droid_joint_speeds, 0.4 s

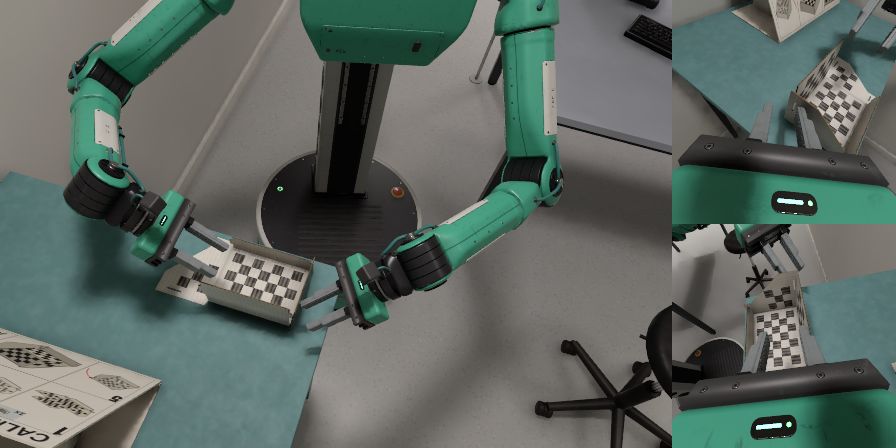R joints 18 50 -10 105 -82 75 -52, 558 -293 129, 23 78 -58, 96 -29 -1, 40. L joints 45 12 -51 86 -113 54 -29, 638 -128 85, 20 -82 -54, -97 -25 1, 31. Torso joints 642. Camera 962 -167 879, -53 9 -84, 3 100 9

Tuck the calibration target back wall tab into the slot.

[0.18, -0.08, -0.07, -0.24, 0.01, 0.07, -0.11, 0.63, 0.00, 0.00, 0.00, 0.01, 0.00, 0.00, 0.01, 0.72, 0.000]
